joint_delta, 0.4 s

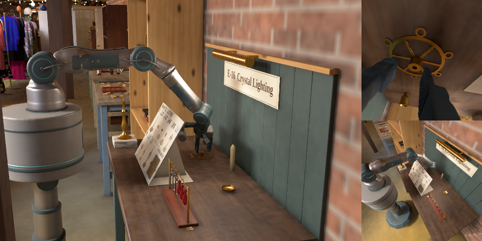R joints 15 80 59 -134 -47 64, 743 -49 40, 20 50 -85, -92 38 1, 42. Torso joints 414. Base. Camera -264 -1781 681, 45 86 -24, 89 -46 0

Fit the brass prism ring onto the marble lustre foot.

R488533461502504511500
